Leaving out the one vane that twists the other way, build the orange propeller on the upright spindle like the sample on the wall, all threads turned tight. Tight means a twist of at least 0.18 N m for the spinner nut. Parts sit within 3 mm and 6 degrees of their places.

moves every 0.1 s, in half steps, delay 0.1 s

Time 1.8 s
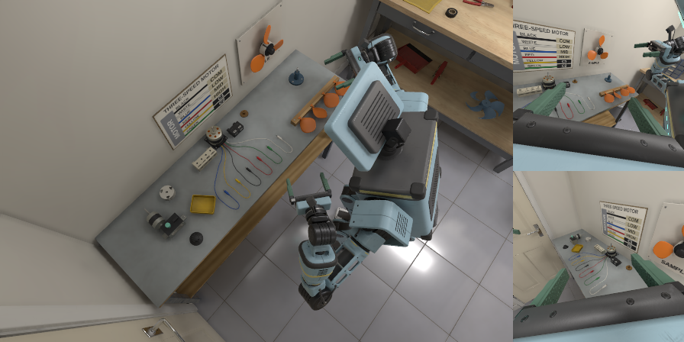C567 R564750456408530474470489595110e629794515 L533759353485521596599498516110e543813259

hold
R502492499e511490502 L502492499e508484490
R503476498501500502500e528468503 L504476499501500502500e523460473
R506460498e537452502 L504460499e532438465
R504458499e536450500 L502458499e532434469
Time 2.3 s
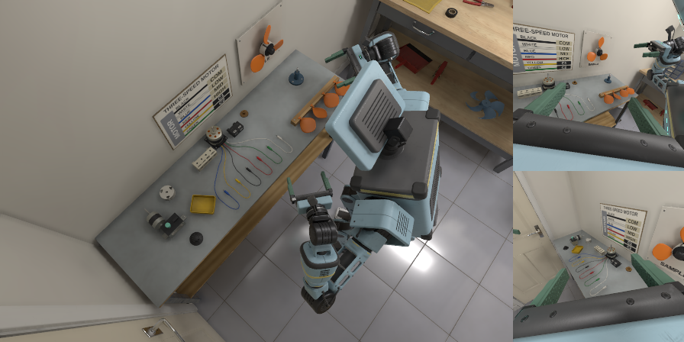C567 R565746456408530475470489595110e632791515 L534756353484521597599499516110e545808256

R498468501e531458499 L498468501e530442473
R492488503499500498500e522476500 L495488503499500498500e526460478
R494500502e510494501 Le516480485
R498502501499500498500 L497502499
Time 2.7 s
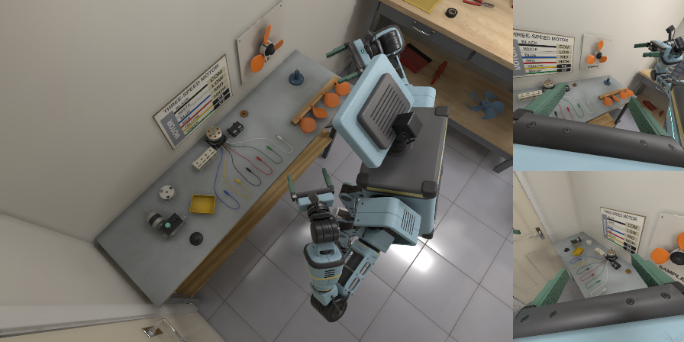C567 R564741456408530474470489595110e639782515 L533750353485521596599498516110e552796249

R500500500
hold
hold
B502501502
B507505506
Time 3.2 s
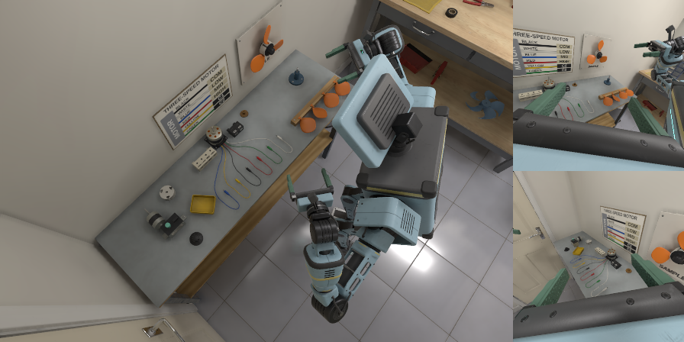C567 R564741456408531474470490595110e638782515 L533750353484521596599498516110e552796249

B513510512
B520516518
B526520523
B531525528
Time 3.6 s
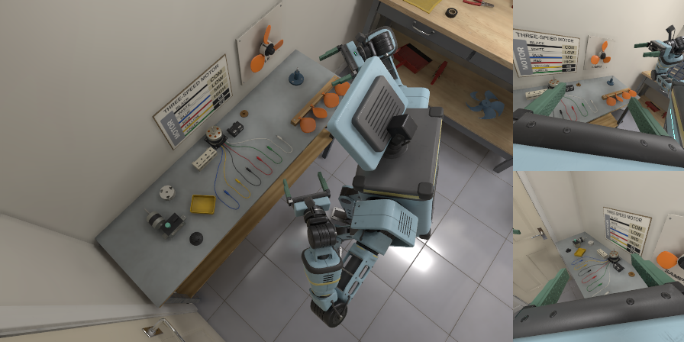C567 R556741452409530471467490594110e627782513 L528750348481521596598498520110e550796245

B536529533
L499500498 B540532537
B543534540
B546537543
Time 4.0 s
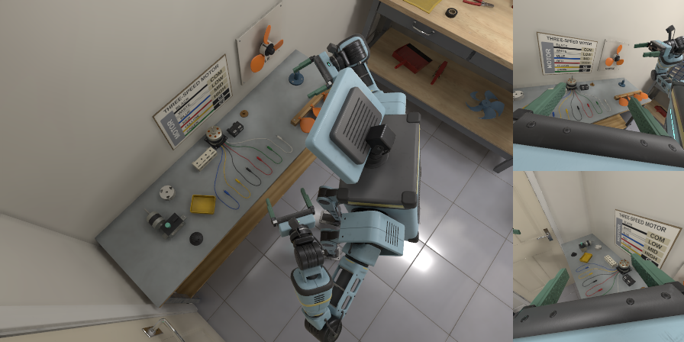C567 R529741438412530463458490590110e595782505 L512750331472521594596498529110e544796230

B547538544
B548539545
B548539545
B547538544
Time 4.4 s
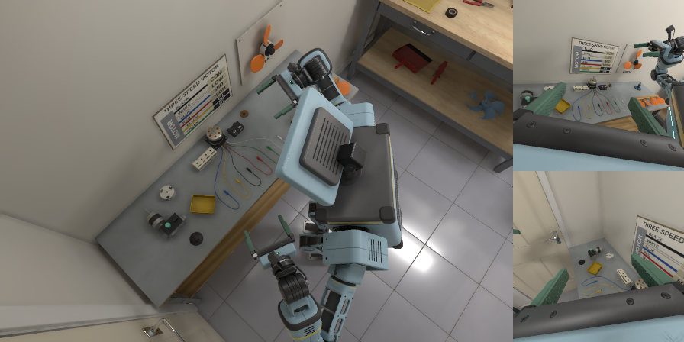C567 R496741414418531451446490584110e553782490 L493750306460521589591498541110e538796211

B545536541
B542534539
B538531535
B534527532
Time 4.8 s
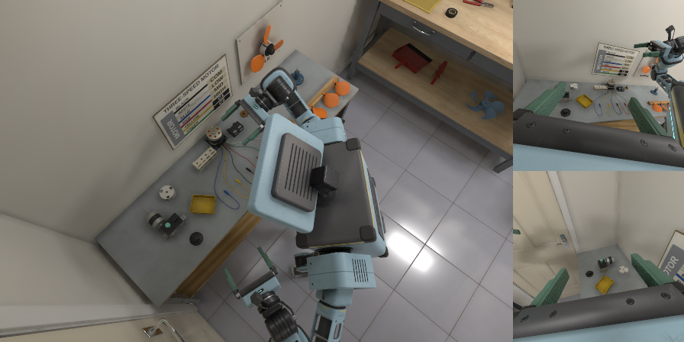C567 R467741386425531441436490576110e514782469 L478750279449521583585498553110e535796191

B529523527
B524518522
B518514516
B511509510
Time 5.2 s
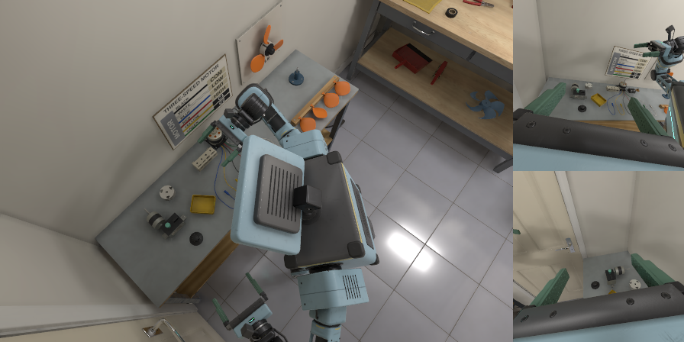C567 R450741367430531435430490571110e490782453 L470750260442521579580498560110e535796177

B505504504
hold
hold
hold
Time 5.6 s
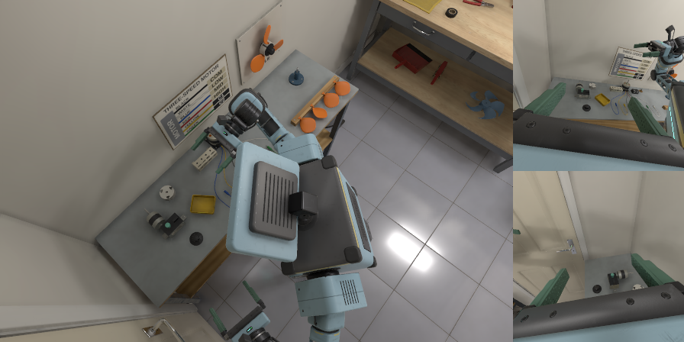C567 R447741362431531434429489569110e485782449 L469750256441521578579498561110e535796174

hold
hold
hold
hold
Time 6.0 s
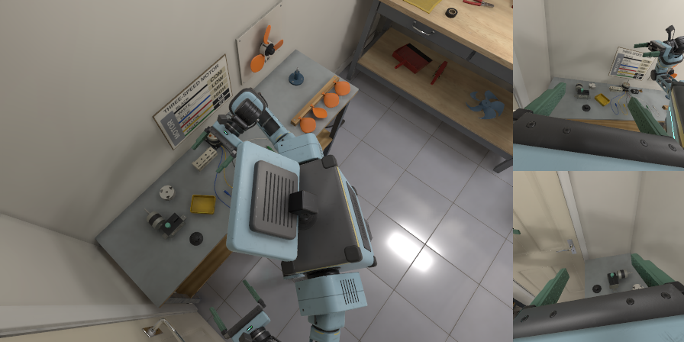C567 R447741362431531434429490569110e485782449 L469750256441521578579498561110e535796174

R480522502504502496488 L486522519492502495460
R458548504505502493500 L467546537485502487460e468466501
R440568507507504489500 L452562552478502482460e413492518
R433578510509504487500 L447572563474504480461e381508537
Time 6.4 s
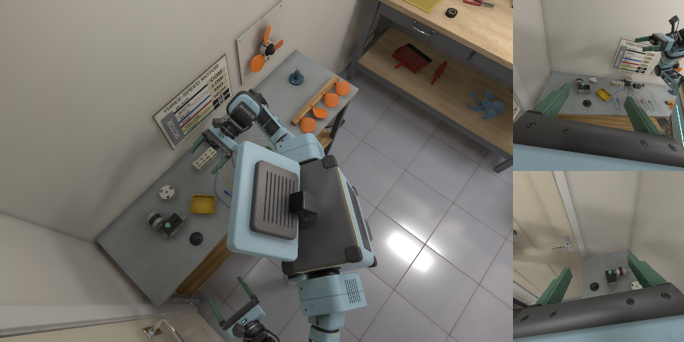C567 R442748363432535436429490570098e486785450 L465757262443531576580498560088e532792174

R422586509511504487500 L442580569470504479500e374504549
R418592509511506485500 L438586572466504477500
R416596509511506483500 L436588574466506477500
R415598510511506485500 L436590576466506477500
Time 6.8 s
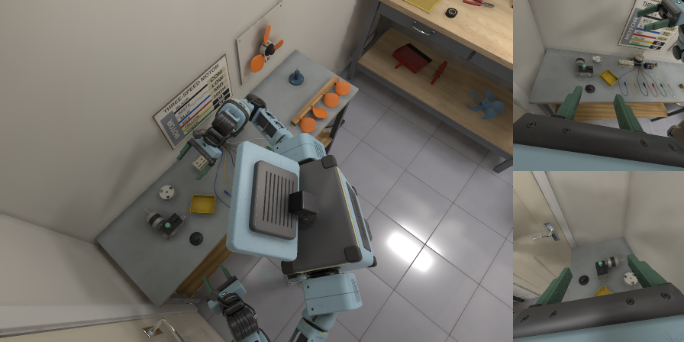C567 R425767365434547442431492572098e486792449 L452775277453556568582499557056e505793184

R415600510511506485500 L436590576464504477500
R417596511511506483500 L436588574464504477500e413482586
R417596511511506483500 L438588572466504477500e423478589
R418596509511506485500 L438588572466504477500
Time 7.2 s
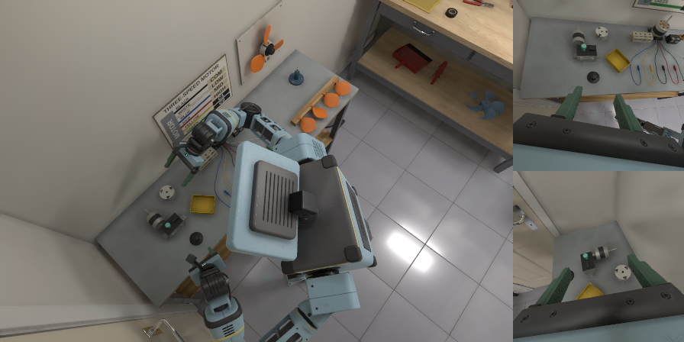C567 R406789367439560448433495574098e482799444 L438794294468579552584499554056e484791202

R420596509511506485500 L440588570466506479500
R424592509511506485500 L442586567466506481500
R432592508509506485500 L449588561466504481500
R440592507509506485500 L455588554468504481500
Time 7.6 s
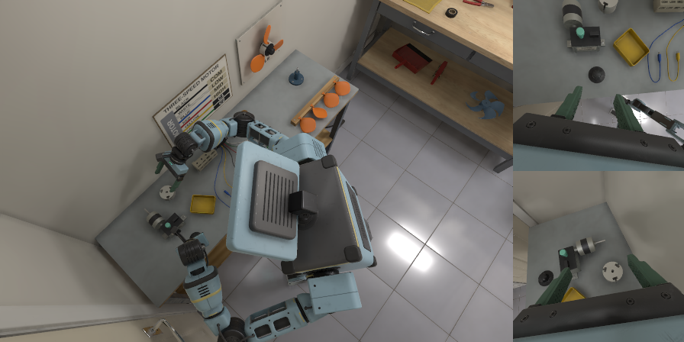C567 R389810369445571456435497576098e475805436 L426813308483594530586500550056e470788224

R452590506507506485500 L464590543470504483500
R466590505507504487500 L473592531471504485500
R478580504507504489500 L482584520475504486500
R486564501505504492500 L489570511481502490500
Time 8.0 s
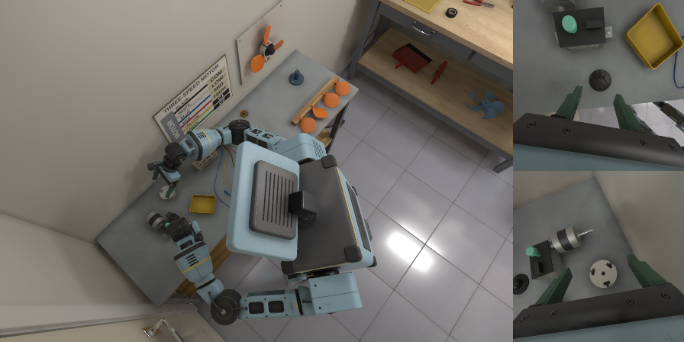C567 R380830370452579462437499578098e471810428 L419832317496600507588500547056e465787247

R492538501 L494544505490502495500
R498514500 L498518502
R500500500500500500500
hold
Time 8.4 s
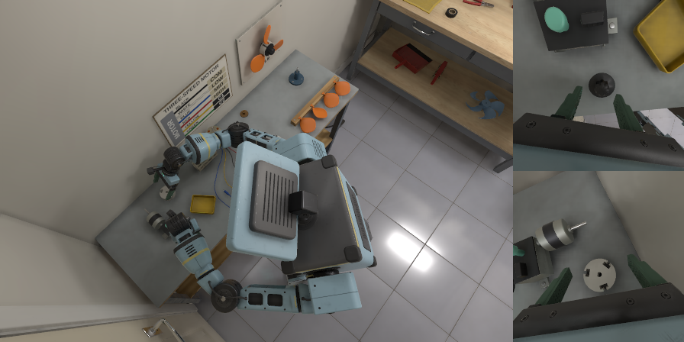C567 R379837370453581464439500579098e470812426 L418840318500600500589501546056e465789256

hold
R498502502502520498500 L504514500
R497502506503548494500 L510532499
R499504506505566492500 L512544497
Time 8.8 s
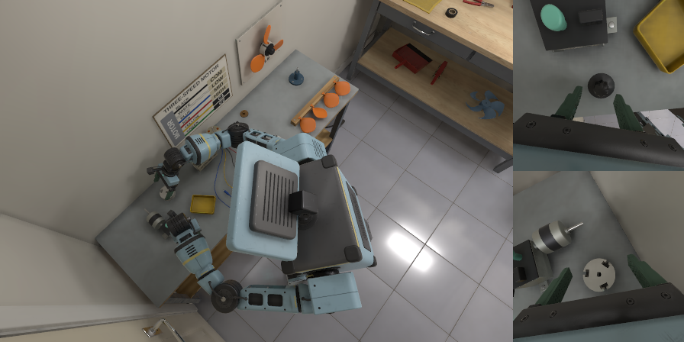C567 R379838371451582469447500585098e470812426 L419842318499600500589500546056e465790256

R499502506505574492500 L510544497
R499504508503576490500 L506540499
R501502508501576490500 L502536500
R503504508499576490500 L500524500
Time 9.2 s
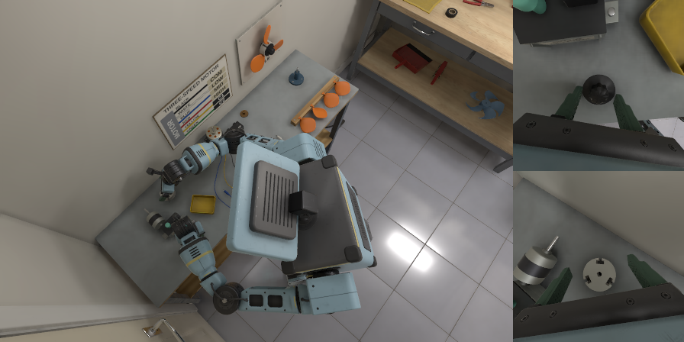C567 R378838372449586499499500600098e466813419 L420851317499600500589500546056e466795255

R505504506497576490500e466472459 L500510500
R506504503497576490500e461446471
R507504505497576492500e461440471
R508508503495576492500e467444467
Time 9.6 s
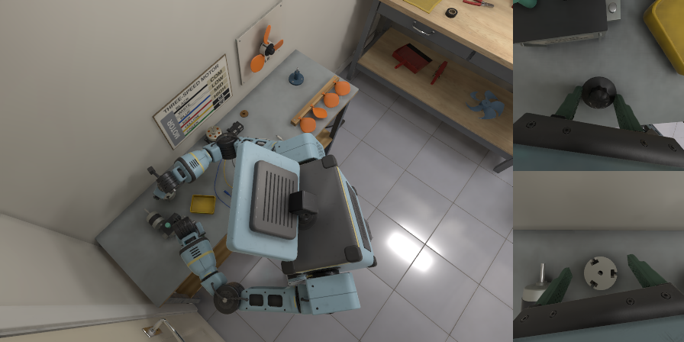C567 R379839373462589524553500585098e459807410 L421854317500600500589500546056e466796255

R506504503493576493500e470454458
R506506501492576495500e476466456
R508512497490574495500
R506516497492564497500 L500498500
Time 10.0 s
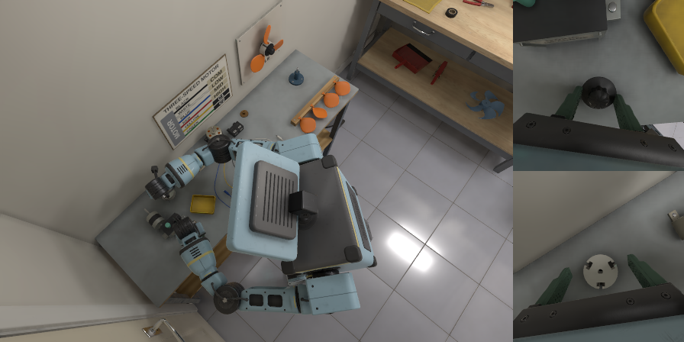C567 R381841374484592535590500543098e452798402 L421854317500600500589500546056e466797255

R506532497494548499500
R504542498496528500500
R500544500498510500500
R500532500
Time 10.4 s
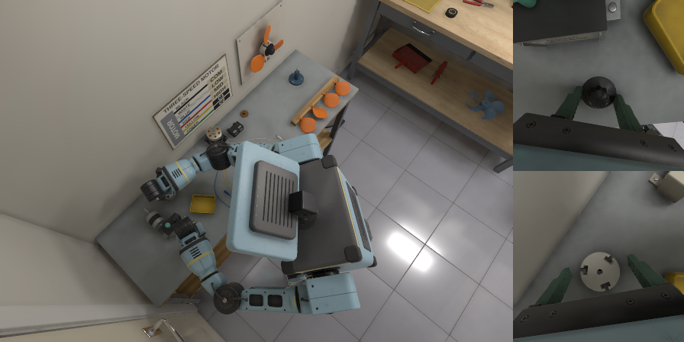C567 R382848373496594534599500513098e451799394 L421853317499600500589500546056e466797255

R500514500
hold
hold
R500500500500500500460 L500500500500498498460
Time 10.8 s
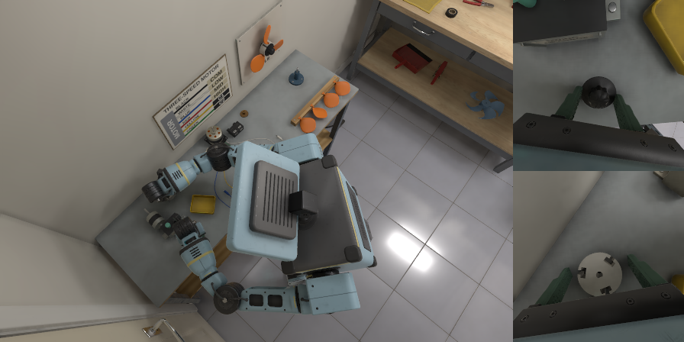C567 R382851374496594534599500514098e451801394 L421853317499600500589500546056e466797255

R500500500500500500460 L500500500500500498460
R500500500500500500460 L500500500500500500460
R500500500500500500460 L500500500500500500460
R500500500500500500490
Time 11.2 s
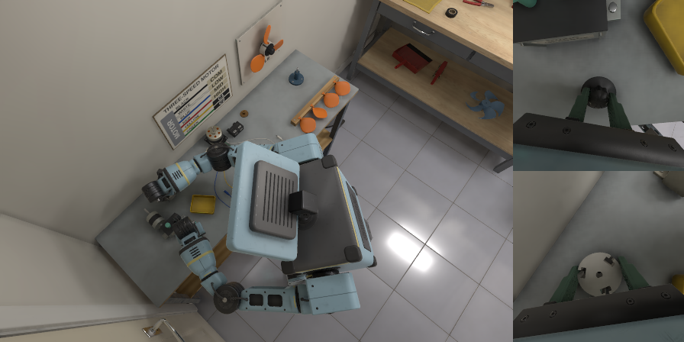C567 R382851374496594534599500514067e451801394 L421853317500600500588500547032e466796255

R500500500500500500490
R500498500500500500490
R500478500500498500500 L500478500502494502500
R500446500500496500500 L500448502507486505500
R498424500500476500500 L500418496513478509500
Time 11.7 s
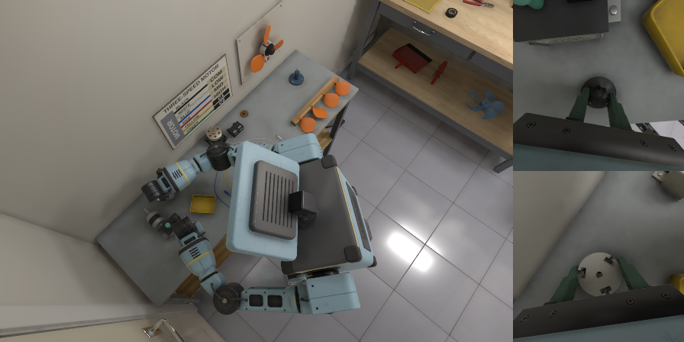C567 R382848374495594534599500515067e451800394 L420850317499600501587500549032e466796254

R496420498500448500500 L505404486515470511500
R496424496500430500500 L512412457517466513500
R497434494500424498500 L521432424517464513500
R505448488500422498500 L527454399515464513500
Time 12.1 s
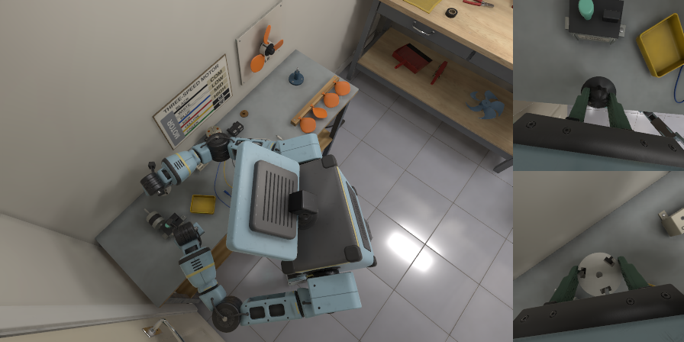C567 R381831373482594529585500552067e451793401 L422831311489599512574500568032e466790242

R512458479500422500500 L530470389513466515500e547518377
R520468472500422500500 L532478387511468515500
R527476466498422498500 L532478385511468515500
R535486459498424498500 L532480385510468517500
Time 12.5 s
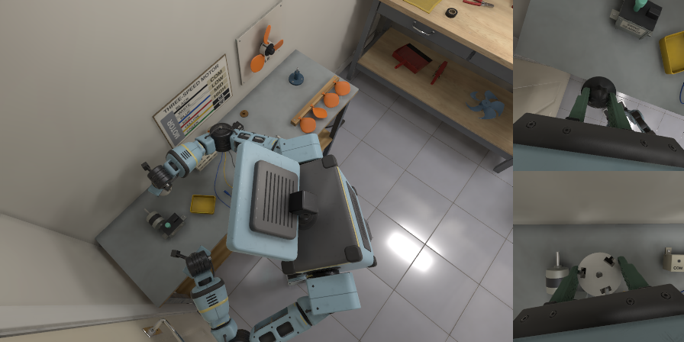C567 R384822368469594515541500591067e454790411 L429824287474595517554500584032e476793215

R540490454500424500500 L532480385508466517500
R544494452500422500500 L532478385508466517500
R548498452498422498500 L532478385506468518500
R550500449498422498500 L534478383504468518500
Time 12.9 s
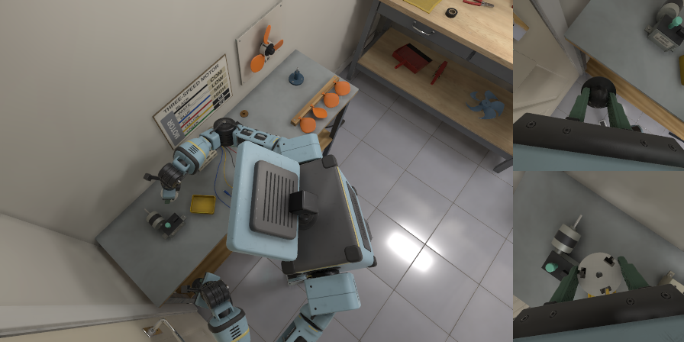C567 R393820358466594495484500599067e457791418 L436819262457589515531500595032e493793193

R550500449500422498500 L534476383504468518500
R550498449500422500500 L532476383504468520500e621468437
R550498451500424500500 L532478387502470520500e622462449
R552498451500422498500 L528480403499474516500e605466465
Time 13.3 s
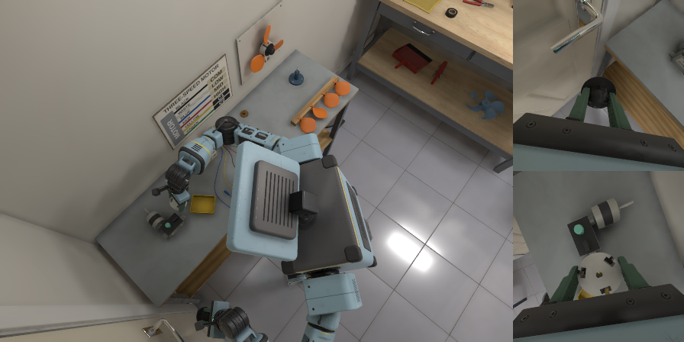C567 R404820347475594477432500574067e459792421 L443814237442582505508500600032e518789177

R554498451500422498500 L520484426499480512500
R552498453498422500500 L510490457501488506500
R552500455498422498500 L505498484500494502500
R552498455500422498500
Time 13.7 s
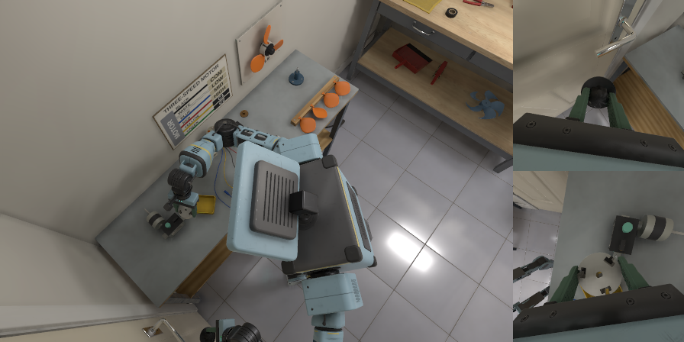C567 R416820337492594467403500524067e458793418 L447811223436577497495499600032e536783172

R552498455500422500500
R554498457500424500500
R553498461500424500500
R543498468500436500500
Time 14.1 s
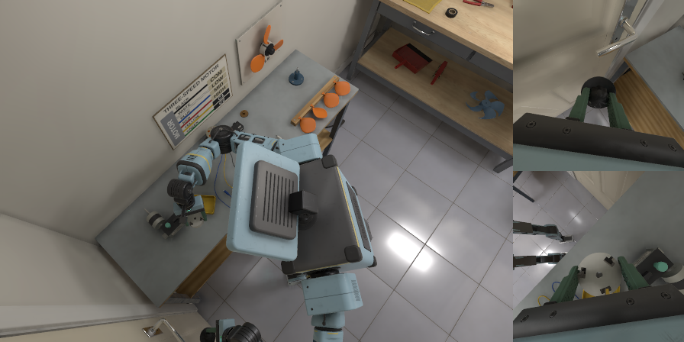C567 R427819327512594468406500466067e454793411 L447811223436577496494500600032e536783172

R532498475500452498500
R519498484500470498500
hold
hold
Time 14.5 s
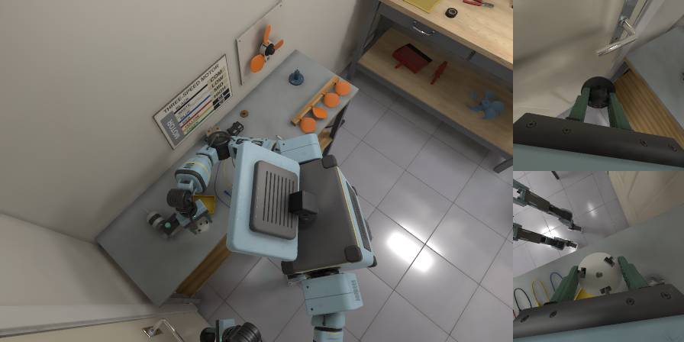C567 R433819322522594473421501439067e452793403 L447811223436577497494500600032e536783172

hold
B500499499
B499497497
B498494494
B497492490
